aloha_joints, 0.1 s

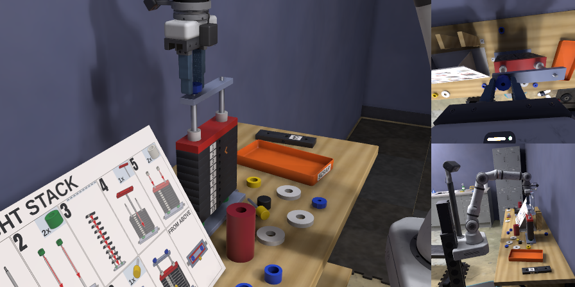R joints 3 14 86 0 80 -167, 565 -29 1138, 0 0 -100, -27 -96 0, 33. Torso joints 439. Camera 347 801 1378, 19 -90 -39, -98 -21 0
[0.055, 0.246, 1.498, -0.005, 1.394, -2.919, 0.30, 0.439]

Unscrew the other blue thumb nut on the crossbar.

[0.055, 0.245, 1.492, -0.005, 1.401, -2.881, 0.43, 0.439]
